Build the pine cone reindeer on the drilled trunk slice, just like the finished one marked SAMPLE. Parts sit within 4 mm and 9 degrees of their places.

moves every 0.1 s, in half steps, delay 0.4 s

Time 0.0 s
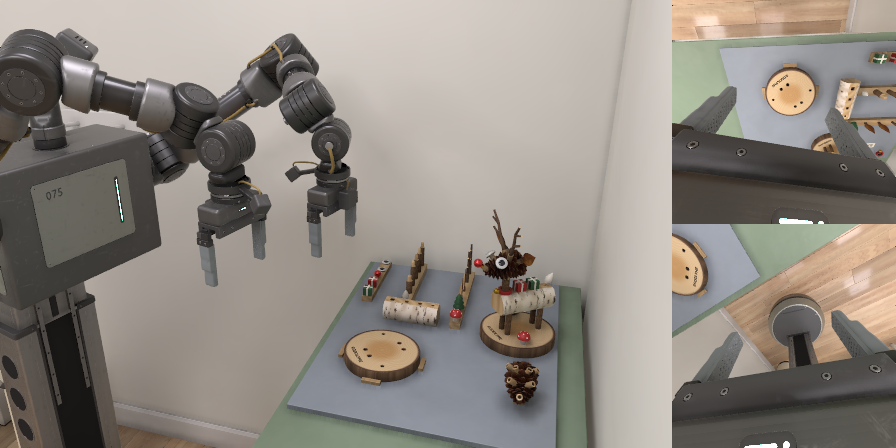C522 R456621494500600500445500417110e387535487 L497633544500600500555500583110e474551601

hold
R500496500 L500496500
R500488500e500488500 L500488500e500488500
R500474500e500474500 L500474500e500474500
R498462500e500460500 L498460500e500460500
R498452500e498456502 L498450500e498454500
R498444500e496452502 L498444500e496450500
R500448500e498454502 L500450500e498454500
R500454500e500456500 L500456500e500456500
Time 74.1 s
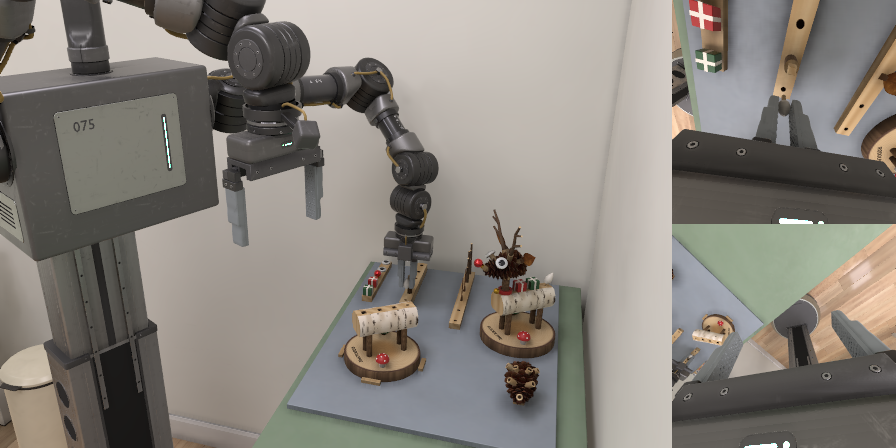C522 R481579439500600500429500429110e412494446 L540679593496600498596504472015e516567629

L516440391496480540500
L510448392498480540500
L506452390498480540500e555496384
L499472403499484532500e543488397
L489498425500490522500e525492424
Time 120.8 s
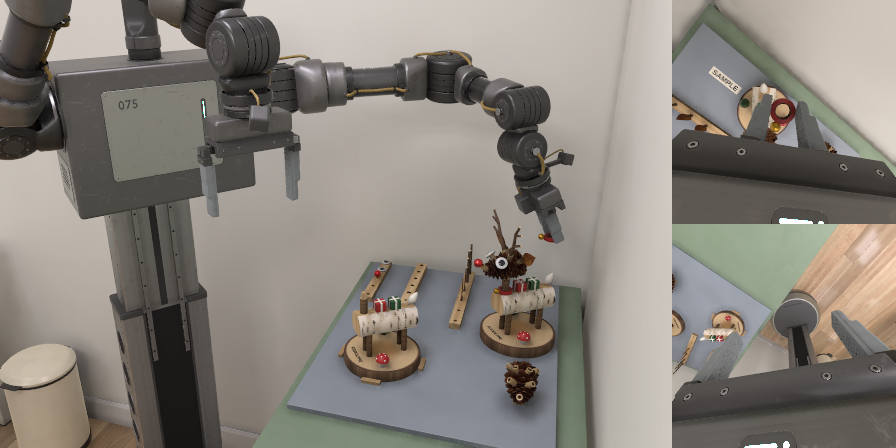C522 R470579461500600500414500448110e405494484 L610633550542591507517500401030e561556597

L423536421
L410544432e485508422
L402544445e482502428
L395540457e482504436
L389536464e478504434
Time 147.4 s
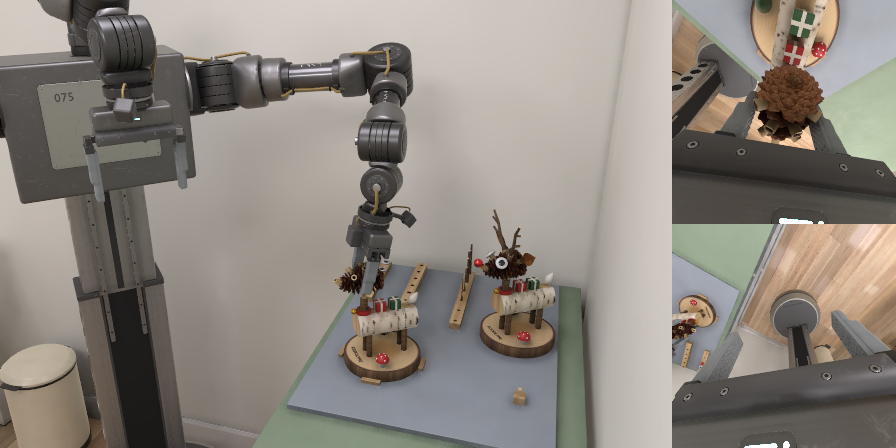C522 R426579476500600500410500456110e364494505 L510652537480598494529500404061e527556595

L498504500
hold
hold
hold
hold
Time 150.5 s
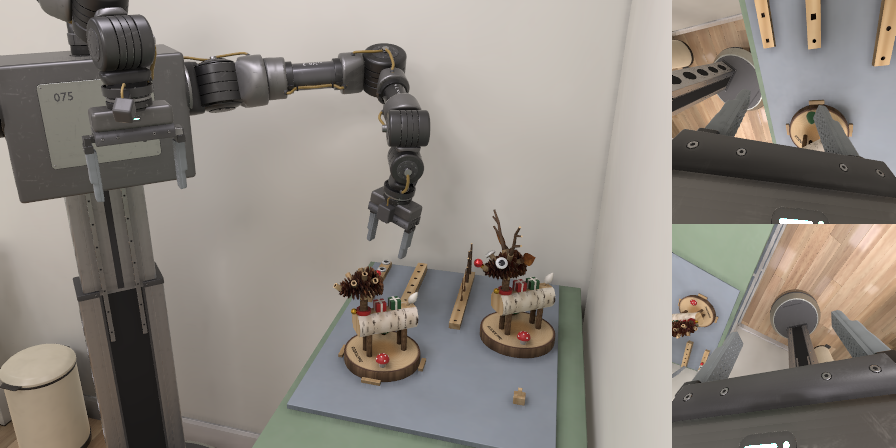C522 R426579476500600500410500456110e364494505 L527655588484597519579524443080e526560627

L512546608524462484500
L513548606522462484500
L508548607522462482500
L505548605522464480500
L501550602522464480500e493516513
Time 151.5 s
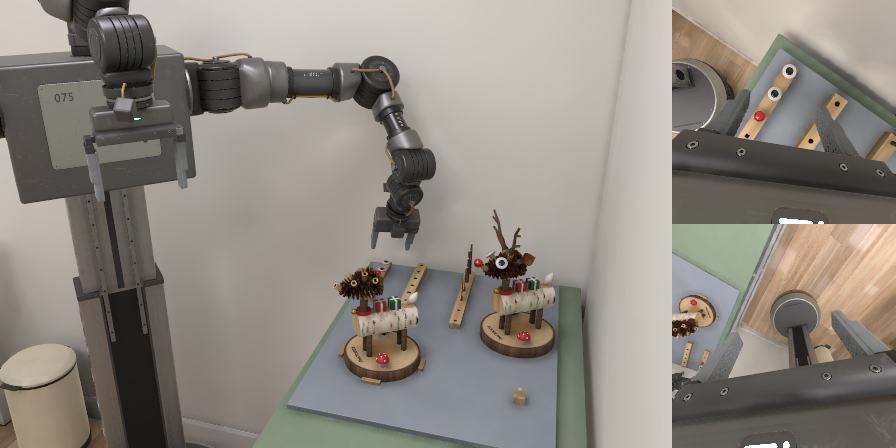C522 R426579476500600500410500456110e364494505 L532679642488588546599506513080e522570641

L495540512
L498520500
L498508498
hold
hold
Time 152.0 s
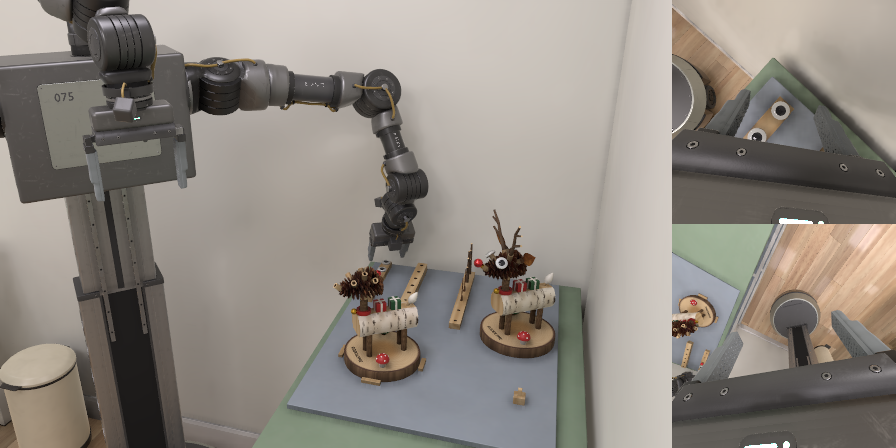C522 R426579476500600500410500456110e364494505 L531693653489587549598500521080e522576637

hold
L498500500
hold
hold
hold
L498500500500500500460
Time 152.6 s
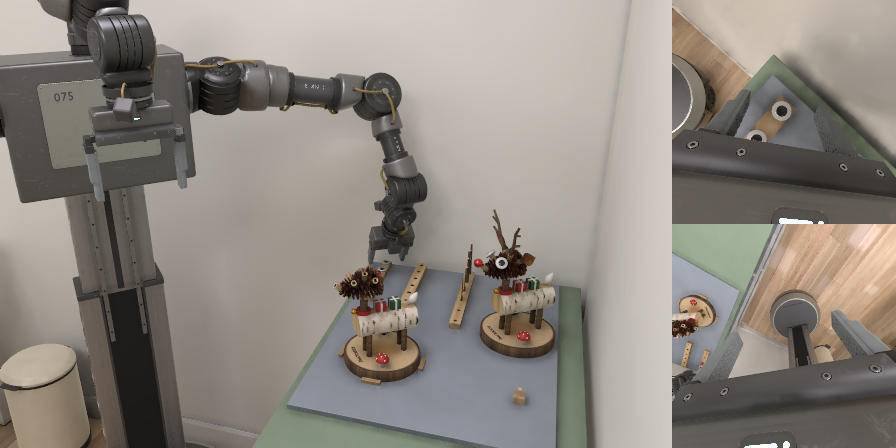C522 R426579476500600500410500456110e364494505 L531694652489587549598500521080e522576636

L498500500500500500460
L500500500500500500460
L500498500500500500460
L500498500500500500462
hold
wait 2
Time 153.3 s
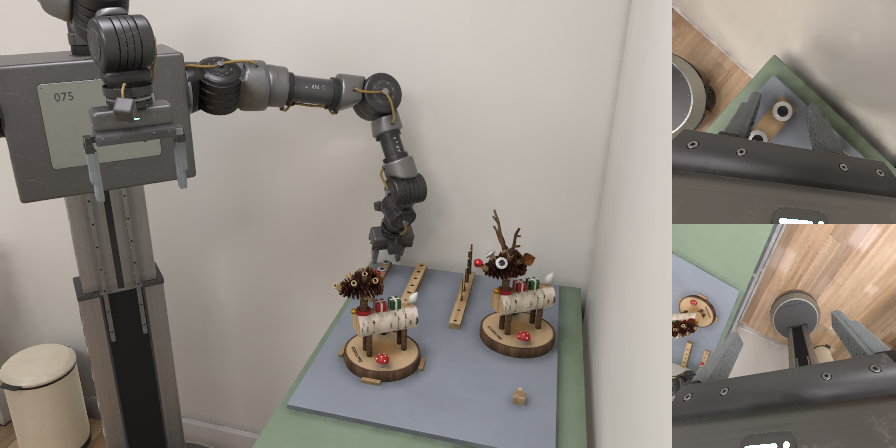C522 R426579476500600500410500456110e364494505 L531694652489587549598501521042e522577636

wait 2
L498490500
L498474500
L493454493500506502500
L480440482499516508500
L459442460497530516500
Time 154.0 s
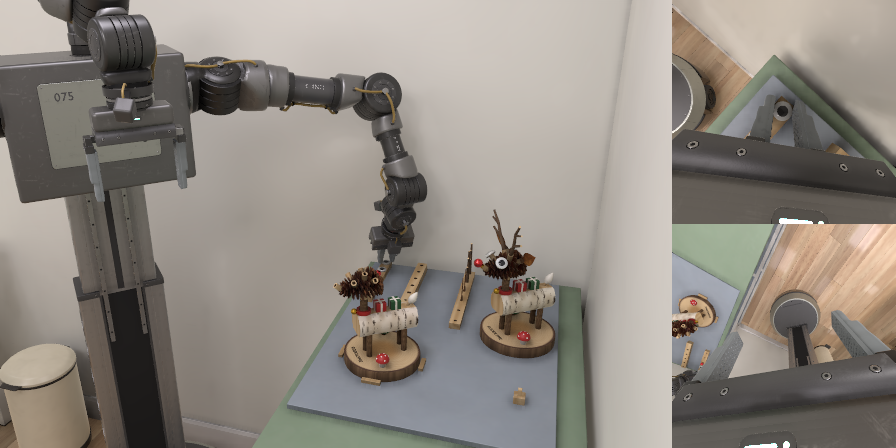C522 R426579476500600500410500456110e364494505 L531693652489587549598501521023e522576636

L435458438494546526500
L421478421491554529500
L417492412491554529500
L420500409494546526500
L422502409494540522500
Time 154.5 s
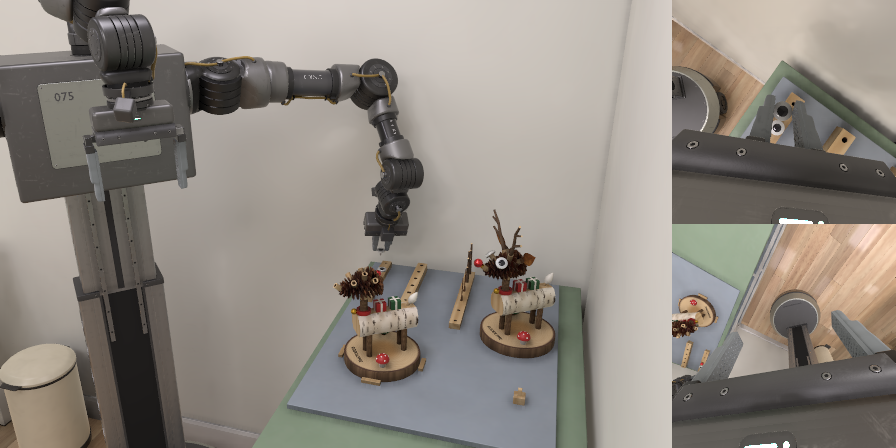C522 R426579476500600500410500456110e364494505 L523681645490587548599510501023e521570643

L424502407494534518500e520528411
L426502405497530516500e519528401
L432498402497528514500
L437494400497526514500e508522390
L443486395495530516500e503508380
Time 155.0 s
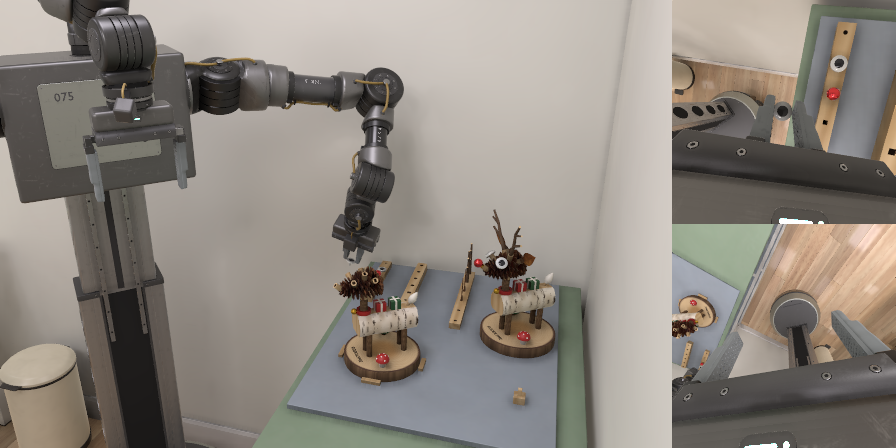C522 R426579476500600500410500456110e364494505 L503680622491588546588529462023e525576629

L453476393494534518500e497490375
L461466394494542522500e492476383
L471456395494550526500e488458388
L479448398494558528500e485452402
L487442398491564529500e482442412
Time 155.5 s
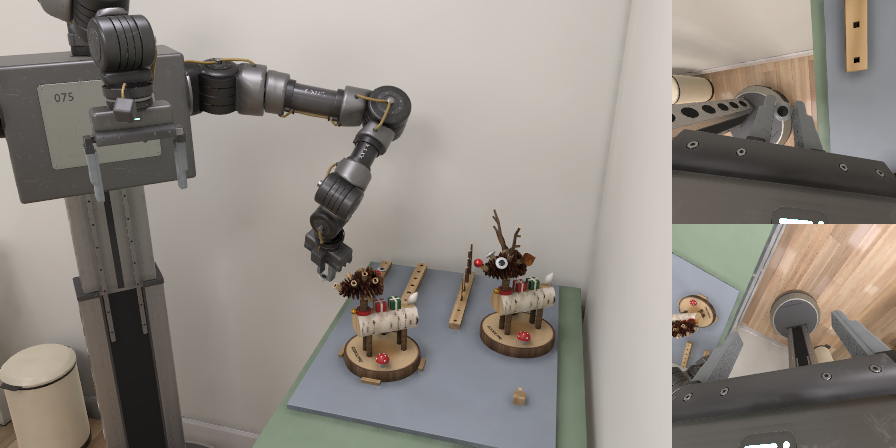C522 R426579476500600500410500456110e364494505 L488678597492589545570537439023e526579599

L493440403491568531500e481438422
L496442411493568532500e482440434
L500444416493570532500e479448446
L501448420491570531500e476444452
L505452424491572531500e474438454
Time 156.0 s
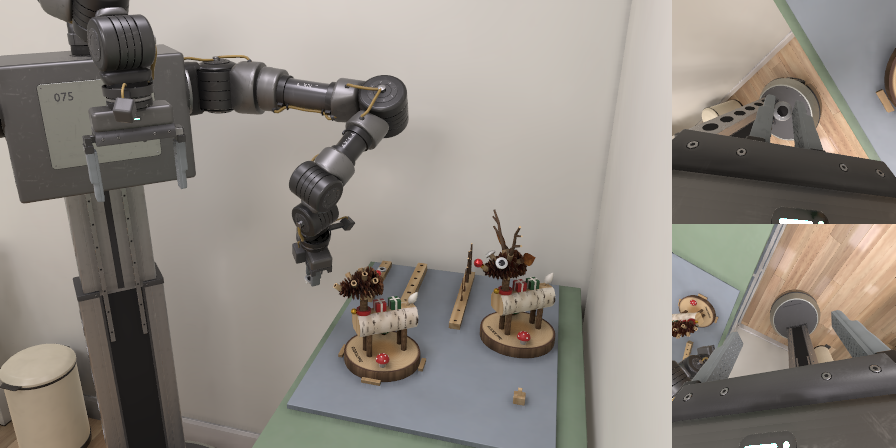C522 R426579476500600500410500456110e364494505 L483665571493590543521544412023e522567575

L507456426491572531500e470444455
L510458429493572532500
L512462431493572530500
L516464433491572529500
L520466434491574529500
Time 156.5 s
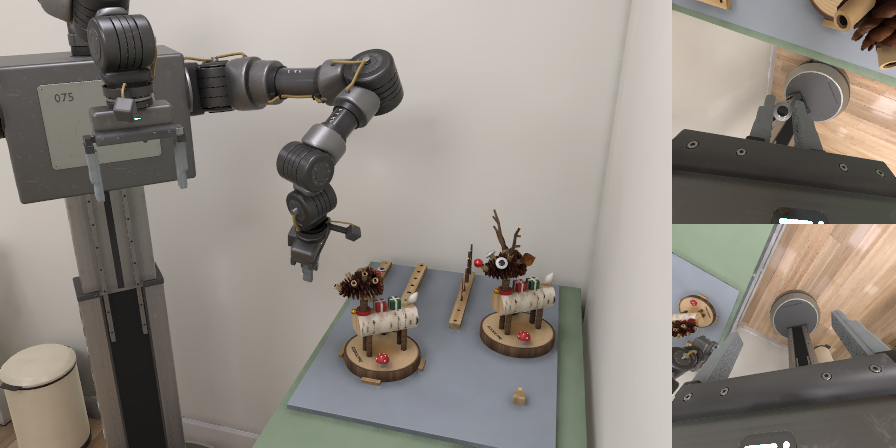C522 R426579476500600500410500456110e364494505 L484652551495591541455534418023e516552562

L524468436494574528500
L528470438494574528500
L531474445494572528500e470470471
L535478451494572526500
L535490467494564522500
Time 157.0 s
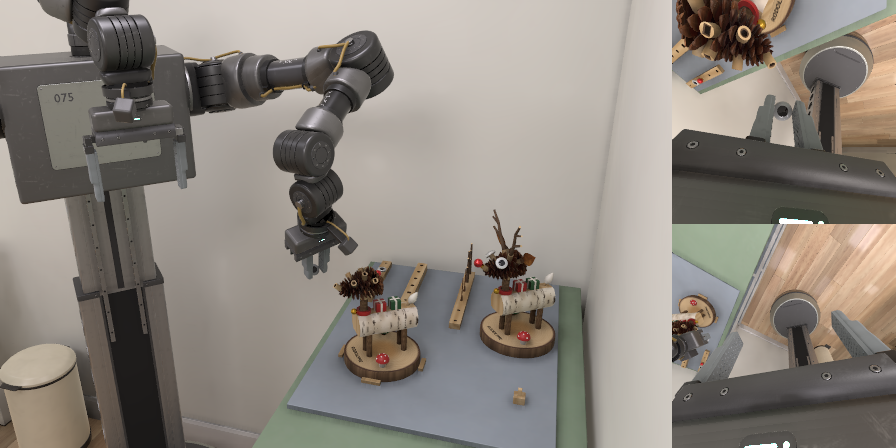C522 R426579476500600500410500456110e364494505 L489643533496592538408512462023e510544554

L533506493496548518500e504506502
L525518514499532512500
L514520521499516506500
L505514516
hold
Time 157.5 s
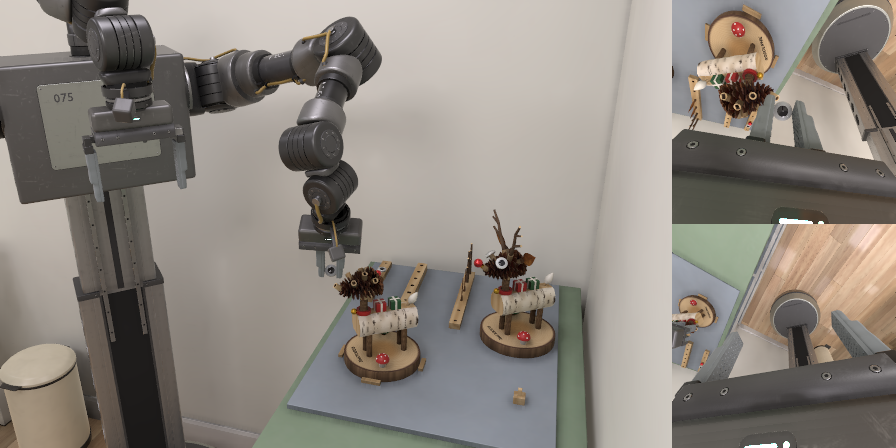C522 R426579476500600500410500456110e364494505 L497639523498593536402491516023e505539550

hold
L498500500
hold
L500500502
hold
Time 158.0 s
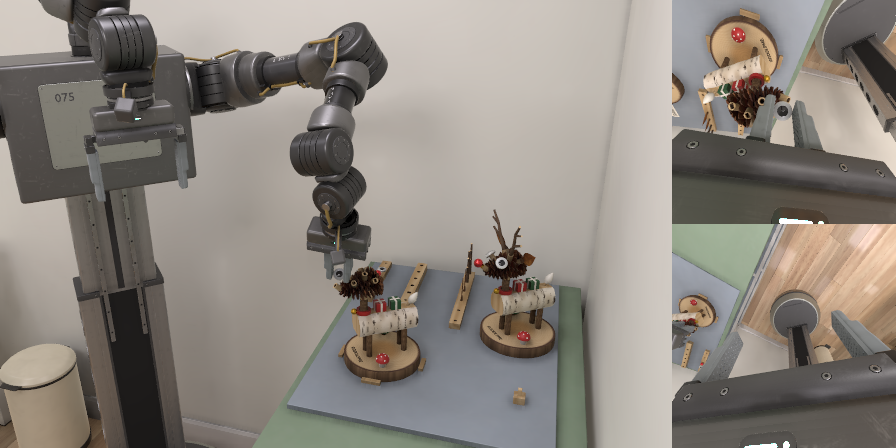C522 R426579476500600500410500456110e364494505 L499642527498593536403489523023e507541552

L502500500
L511500493
L523502488
L529506487
L531510489498500500500
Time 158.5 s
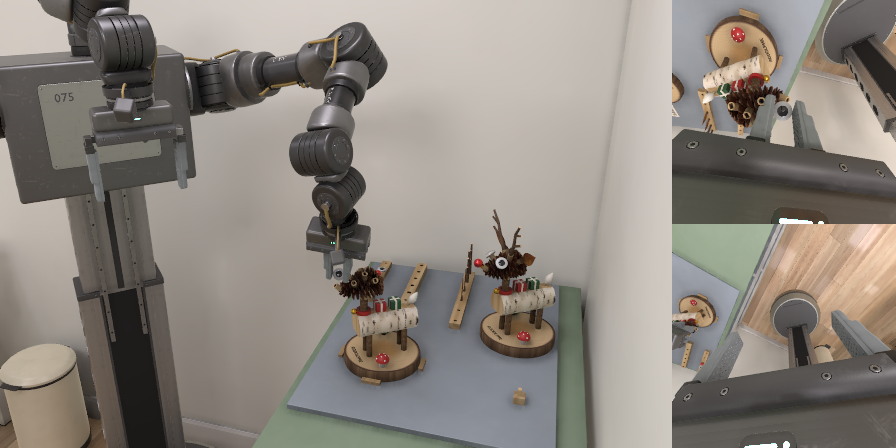C522 R426579476500600500410500456110e364494505 L499642527498593536403489523023e507541552

L522510496
L512508503
L501504506
hold
hold
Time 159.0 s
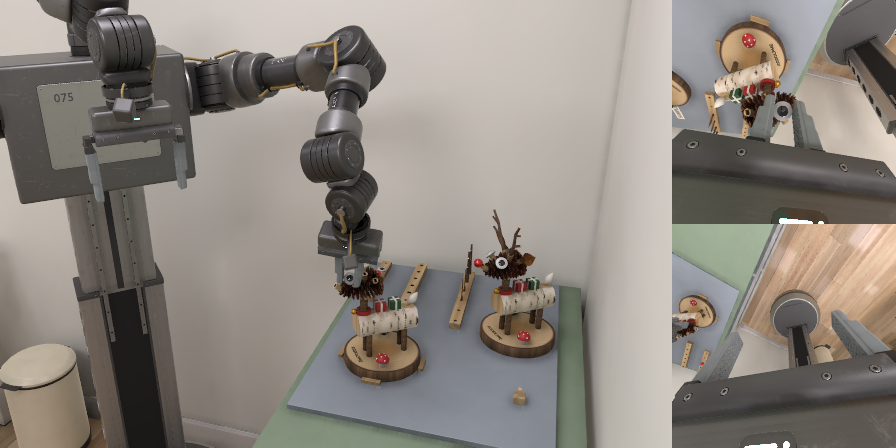C522 R426579476500600500410500456110e364494505 L505644524497594535403489523023e507543551

hold
hold
hold
L500500500
L500502502
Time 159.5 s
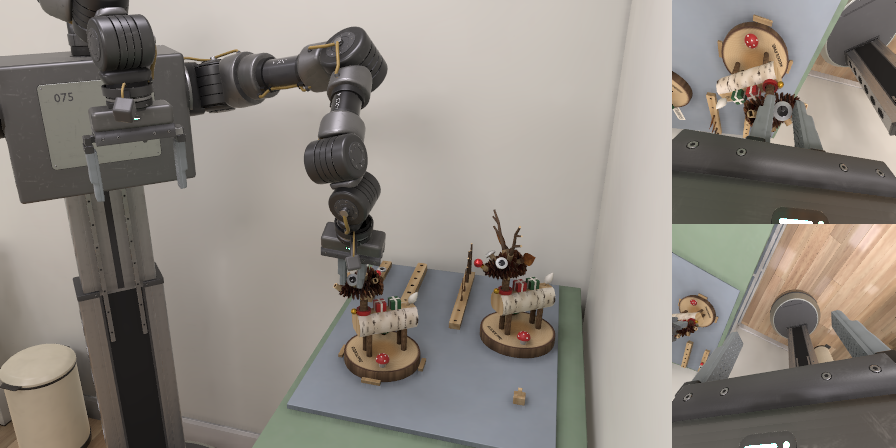C522 R426579476500600500410500456110e364494505 L505644525498594535403489523023e508543551

L500506504
L501508508
L501508510
L501508510
L501508508
L501508508
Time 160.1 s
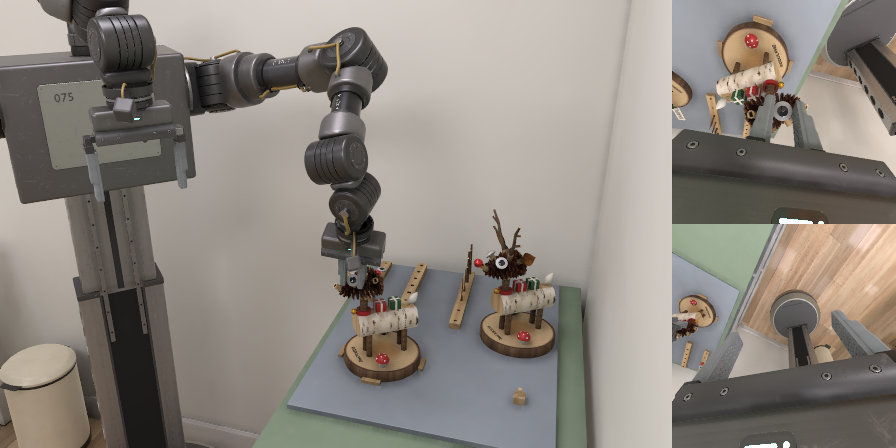C522 R426579476500600500410500456110e364494505 L505645525498594535403489523023e508544552

L499506508
L499506506
hold
hold
L500500502
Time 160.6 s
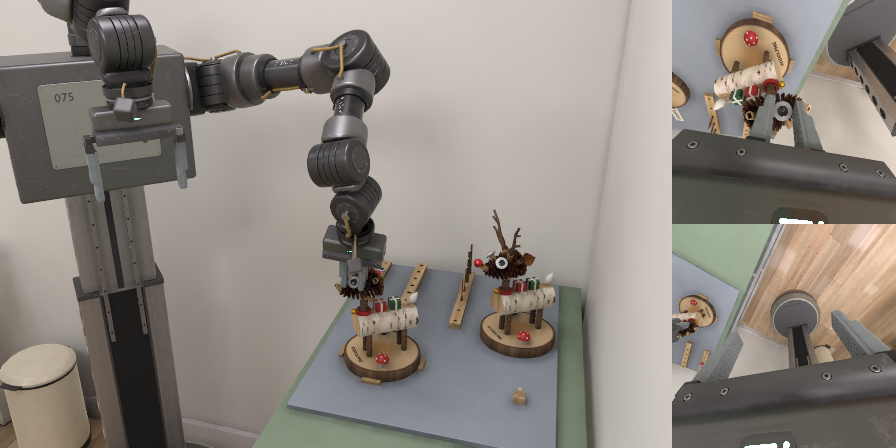C522 R426579476500600500410500456110e364494505 L506647528497594535403489523023e509545553

hold
hold
L500500500
L500500500500500500512
hold
hold
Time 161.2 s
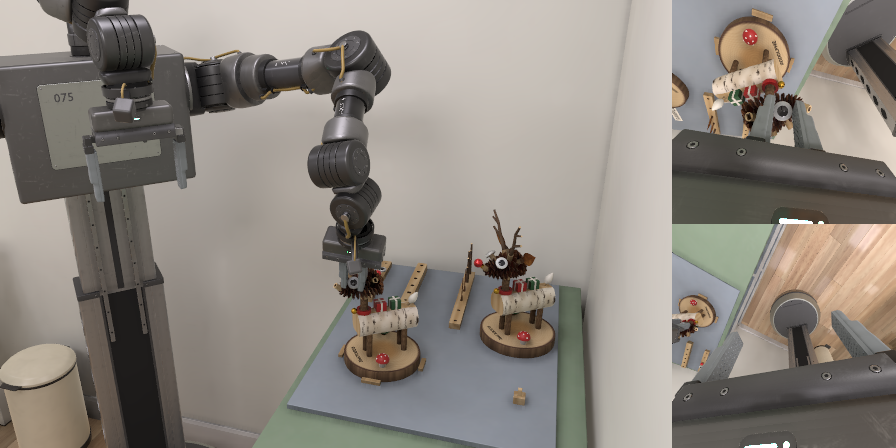C522 R426579476500600500410500456110e364494505 L506648528497594535403489523023e510545553

hold
L500498500
L501484494
L503468492
L520456506496500500500
L542456528492500501500
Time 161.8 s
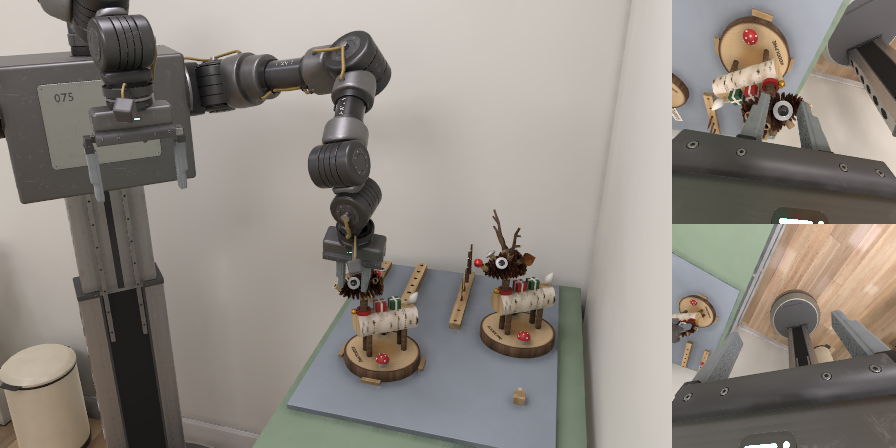C522 R426579476500600500410500456110e364494505 L506648528497594535403489523035e509545553

L563466554486500503500
L574484573480502504500
L579496583476502504500e561510644
L579502583475500506500e554524655
L579504581473500506500e542538654
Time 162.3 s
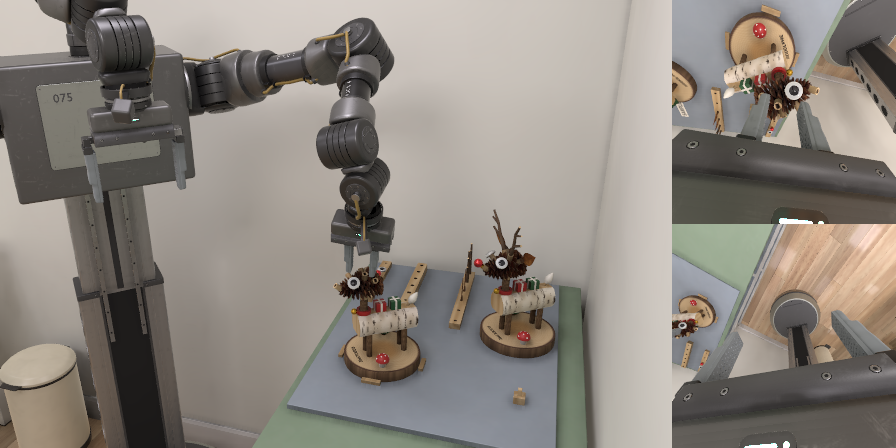C522 R426579476500600500410500456110e364494505 L513639532497595530403489524035e514539564

L575506579474500504500e527540647
L573508579474500502500e515550642
L575510581476500504500e504554631
L575512581476502504500e496556616
L577516583474502504500e488558607
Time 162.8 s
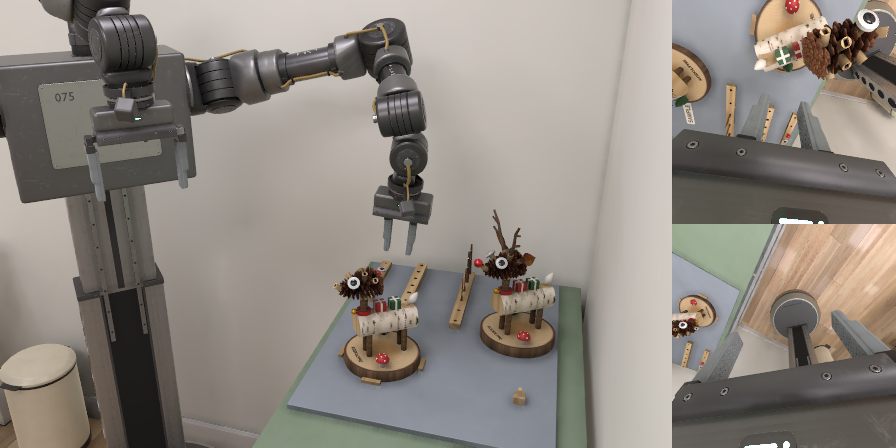C522 R427579476500600500410500456110e364494505 L533639553493599508404491527035e526545602

L575520581474500502500e484552591
L573526581474500504500
L573532577474502504500
L570540574474502504500
L564556566476500502500
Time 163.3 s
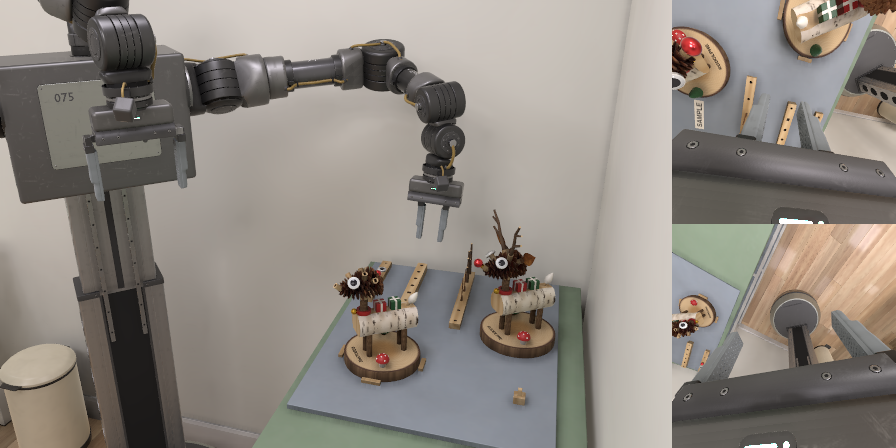C522 R426579476500600500410500456110e364494505 L552643573489598485404494529035e525559631

L557570557476500502500
L544580542478500502500
L530584529480500500500
L517588516484500501500
L507588507490500501500
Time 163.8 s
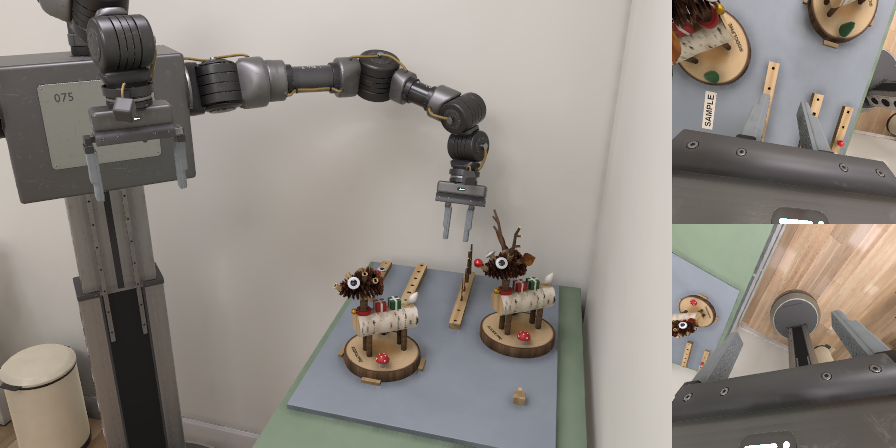C522 R426579476500600500410500456110e364494505 L569655591486592464405497530035e523565636

L500586500494500501500
L496578498
L494568495
L494550495
L496532498
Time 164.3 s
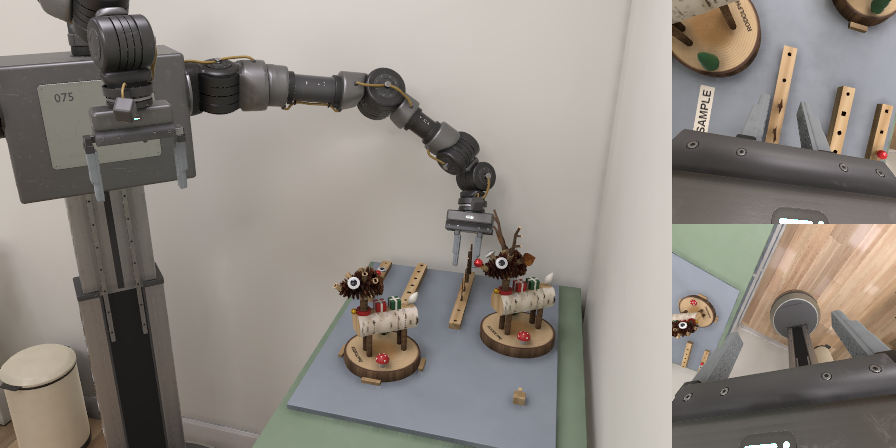C522 R426579476500600500410500456110e364494505 L574676596484587453405500531035e524577629

hold
L498504498
hold
hold
hold
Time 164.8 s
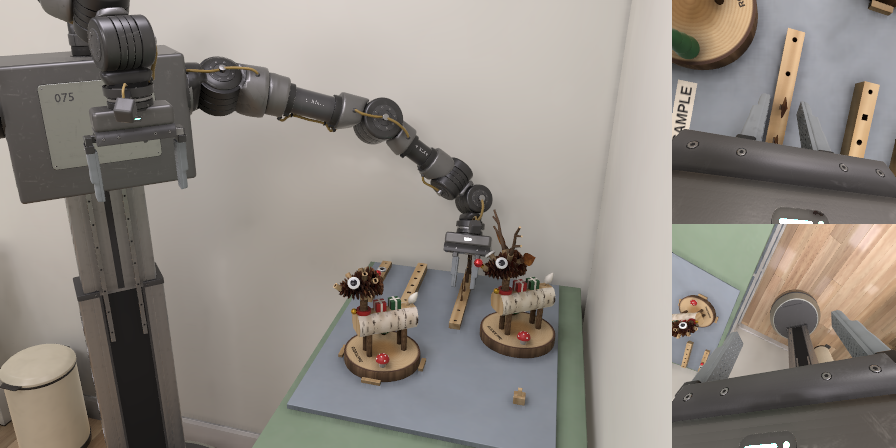C522 R426579476500600500410500456110e364494505 L574687596484587453405500531035e523589625

hold
L498498500500500500495
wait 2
L500500500500500500495
hold
L500500500500500500495
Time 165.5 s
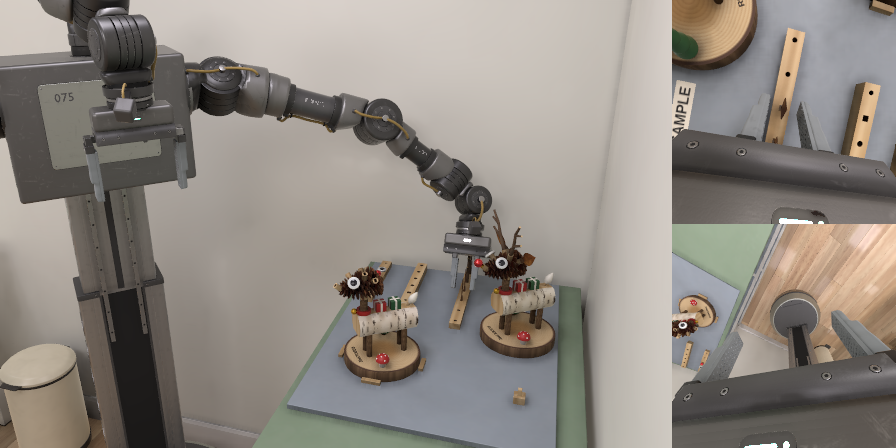C522 R426579476500600500410500456110e364494505 L574687596484587453405500531030e523589625

hold
L500500500500500500495
hold
L498500500500500500495
hold
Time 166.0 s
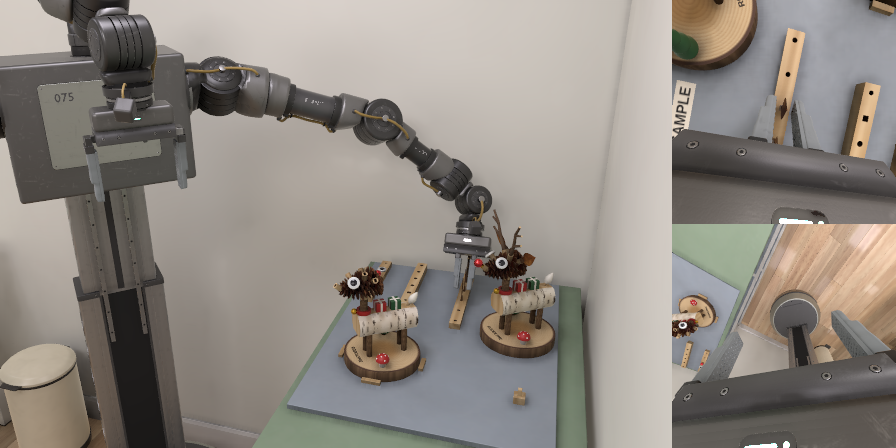C522 R426579476500600500410500456110e364494505 L574687596484587453405500531020e523589625

L500498500500500500497
L500498500
L500498500500500500497
L498500500
hold
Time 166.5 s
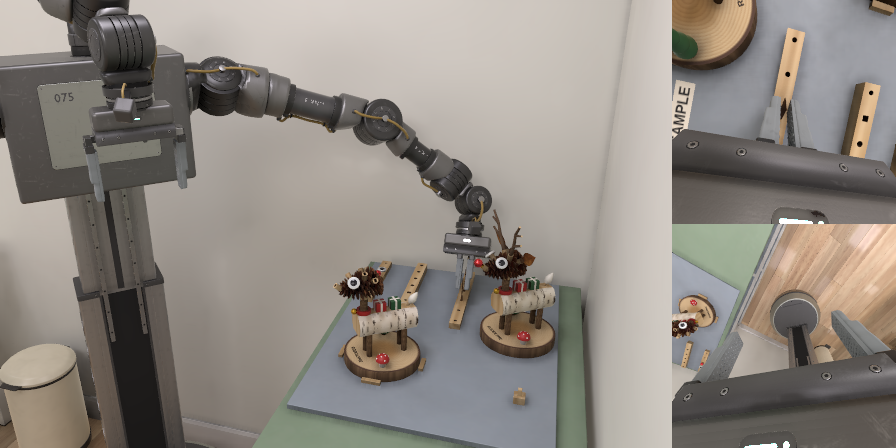C522 R426579476500600500410500456110e364494505 L574687596484587453405500531005e522589625

hold
L500488500
L500472500500500500505
L498450498502500498500
L491436493506498497500e507420533
L473428486512496497500e500420546
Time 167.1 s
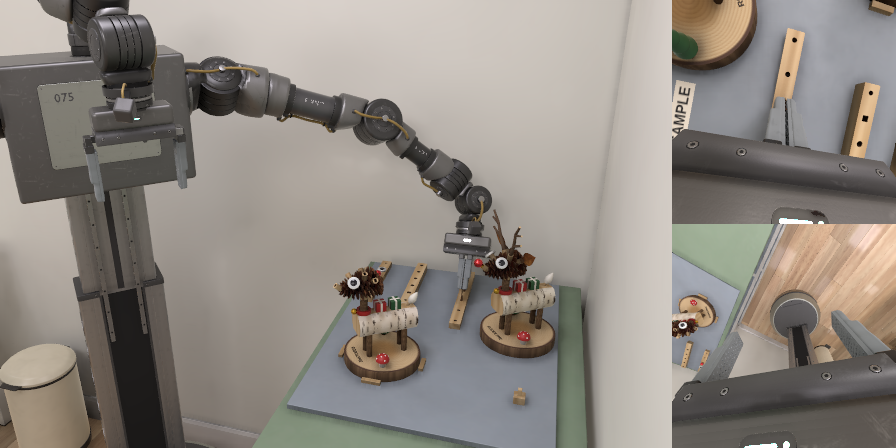C522 R426579476500600500410500456110e364494505 L574686596484587453405500531001e523589625

L448426473518496498500
L431426464524498496500
L421430459527498494500
L420434455527496494500
L424442455527496494500
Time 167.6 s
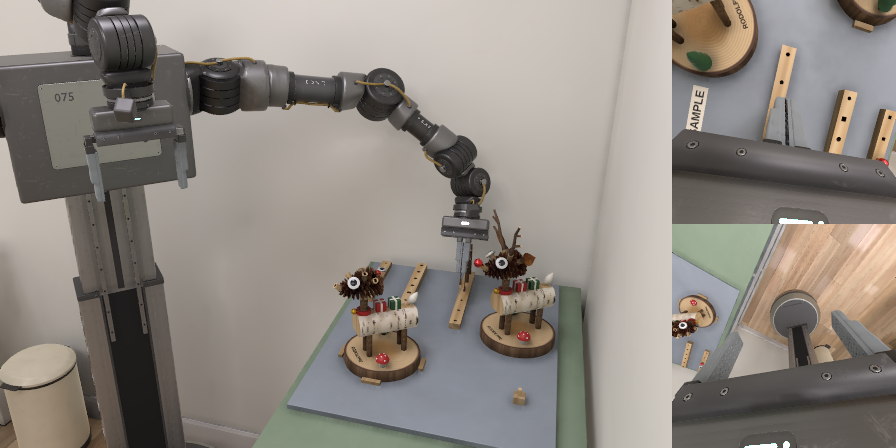C522 R426579476500600500410500456110e364494505 L569671593488590459404500528001e523571635

L431448458523496494500
L441456463518496496500
L456468474512498497500
L470478481
L483488488
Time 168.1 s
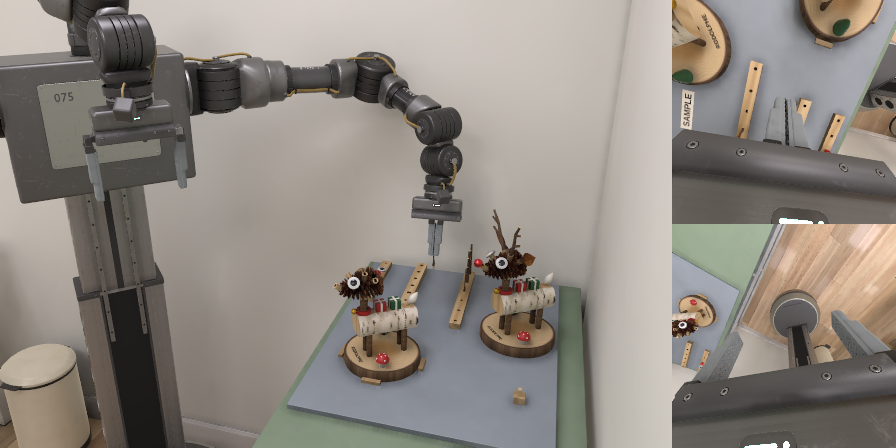C522 R426579476500600500410500456110e364494505 L550656582494598479403500525001e521565643

hold
hold
hold
hold
hold
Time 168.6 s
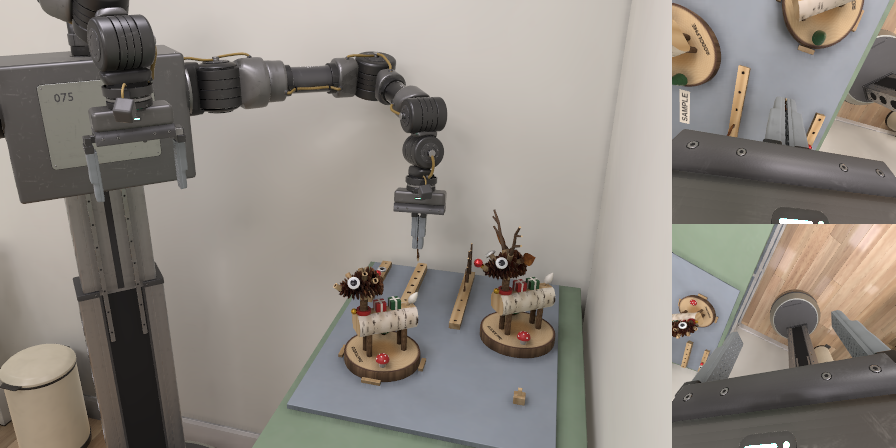C522 R426579476500600500410500456110e364494505 L543651578496599484403500524001e521565642

hold
B506500496
B516500489
B527500481
B538499474
L501502486 B548499467
